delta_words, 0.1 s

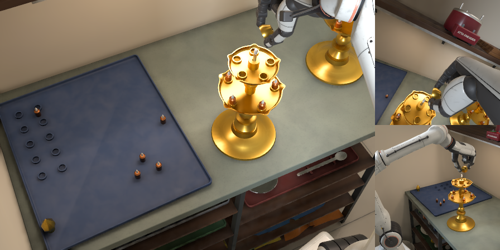R 166 797 804, -24 96 11, -27 -18 95, 17, tips 22 40 177, 21 92 178, 9 64 88, -14 61 79, -31 60 72. Base. Camera 1182, 0 82 57, 100 1 0

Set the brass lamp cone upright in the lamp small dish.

R left 4 up 3 near 3 tipaway 2 ccw 2 tipright 8 close 15t502519495i503480495m500500500r500500500l501500500 B500500500
